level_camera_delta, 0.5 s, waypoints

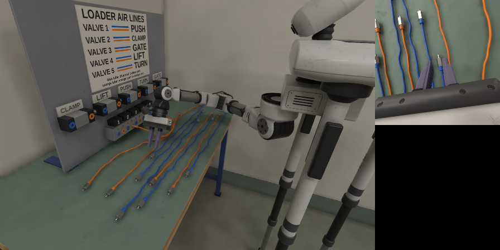R -137 444 710, -18 86 -47, -93 2 38, 22. Base. Camera 503, 1 44 90, 100 -2 0

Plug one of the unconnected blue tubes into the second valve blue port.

R499545501500502500497 B500500500
